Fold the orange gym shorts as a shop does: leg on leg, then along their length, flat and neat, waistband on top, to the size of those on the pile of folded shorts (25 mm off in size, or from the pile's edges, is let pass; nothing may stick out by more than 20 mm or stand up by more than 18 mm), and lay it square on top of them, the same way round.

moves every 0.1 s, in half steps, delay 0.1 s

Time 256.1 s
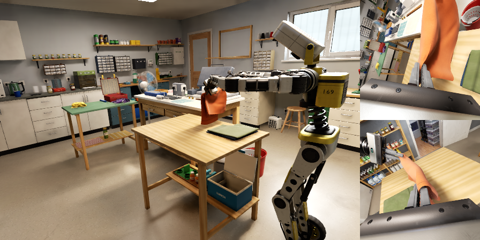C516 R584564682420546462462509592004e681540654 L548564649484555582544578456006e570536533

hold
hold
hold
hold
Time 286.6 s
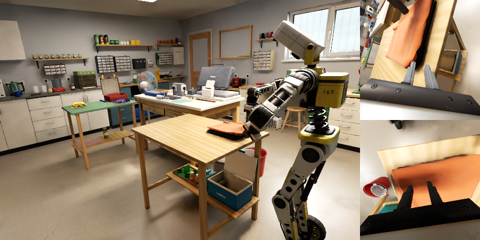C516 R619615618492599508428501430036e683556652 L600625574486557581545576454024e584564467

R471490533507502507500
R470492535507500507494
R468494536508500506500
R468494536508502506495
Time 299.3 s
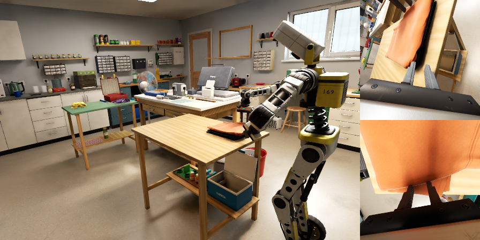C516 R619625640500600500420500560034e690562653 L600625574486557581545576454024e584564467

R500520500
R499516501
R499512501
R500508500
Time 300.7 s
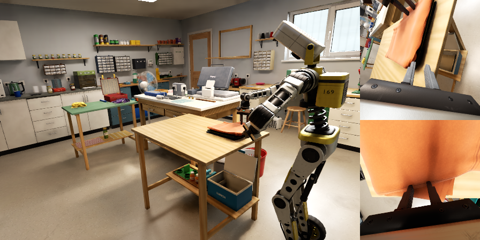C516 R619628640500600500420500560034e690563652 L600625574486557581545576454024e584564467

R500474500
R507472496500502500500
R514476489500504500500
R523482481500506500500
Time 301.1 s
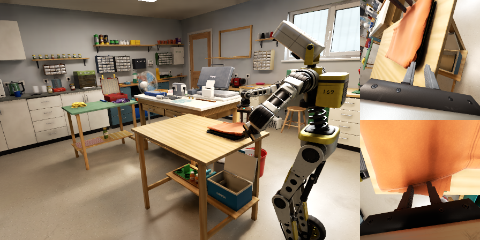C516 R620622639500600500420500561034e691561654 L600625574486557581545576454024e584564467

R530486474499506499500
R537492470499508499500
R540496467500510500500
R540502467500510500500
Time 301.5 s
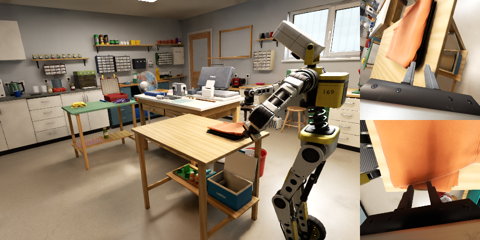C516 R627620633500600500424500565034e697562655 L600625574486557581545576454024e584564467

R536506471500508500500
R527512477
R519518482499502499500
R509524492
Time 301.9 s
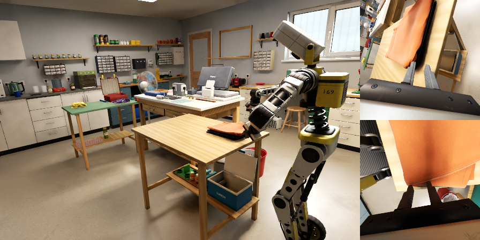C516 R634622627500600500427500568034e701563656 L600625574486557581545576454024e584564467

R503526497
R500522500
R499518501
R500514500
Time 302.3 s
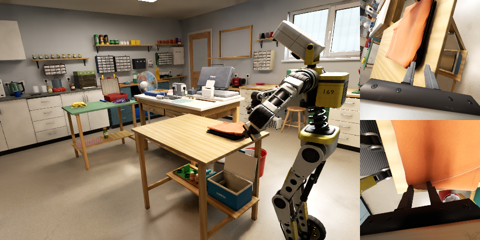C516 R635627627500600500427500569034e701565655 L600625574486557581545576454024e584564467

R500512500
R500510500
R500508500
hold
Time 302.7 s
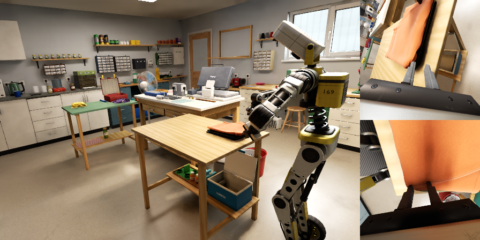C516 R635628627500600500427500569034e701566655 L600625574486557581545577454024e584564467

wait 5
R503500500
R503492500
R500482500
R500474500
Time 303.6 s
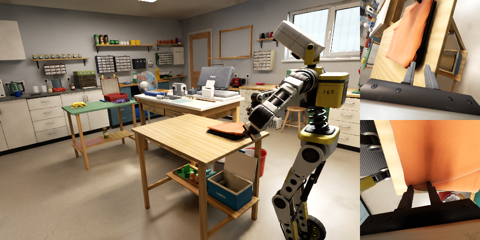C516 R635627627500600499427500569034e701565655 L600625574486557581545576454024e584564467

R497468500
R496468499
R497480497
hold
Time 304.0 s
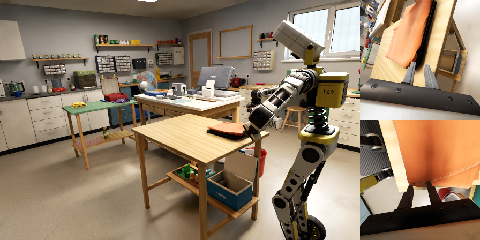C516 R635620627500600500427500569034e701563656 L600625574486557581545576454024e584564467

R500498500
hold
R500500500500502500500
R496500496 L499500496
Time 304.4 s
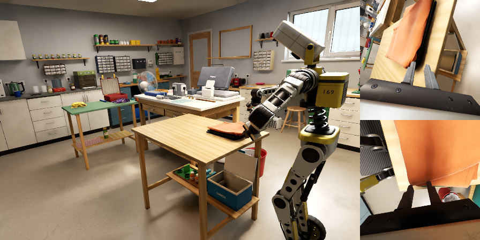C516 R635620627500600500427500569034e701563656 L600625574486557581545576454024e584564467

R489498491500504500500 L496500493
R483496486500506500500 L495498491
R479494481500506500497 L493498490
R474492475500506500497 L493498490
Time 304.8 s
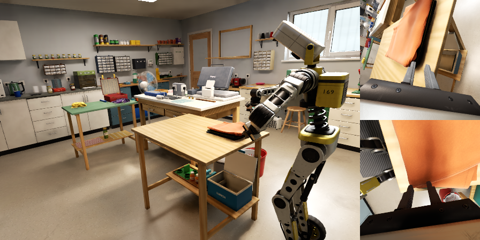C516 R632619624500600500430500571034e697563654 L599625572486557581545576454024e584562466

R467492471500508500500 L492498489
R465492470501508499500 L493498487
R467494468501508499500 L493496487
R465494467501506501500 L492496489
